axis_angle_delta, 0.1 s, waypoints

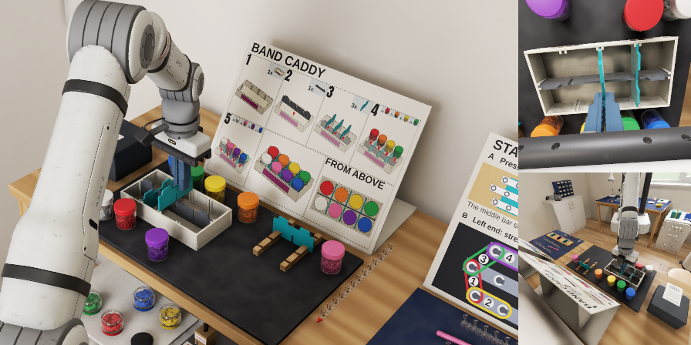R 670 23 81, 0 0 -100, 42 91 0, 2. Camera -441 -355 954, 80 16 -58, 23 -97 5

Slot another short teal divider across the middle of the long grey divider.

position: -0.2 0.2 -0.1; rotation: -0.60 0.14 -0.79 0.6; gripper: 0.0
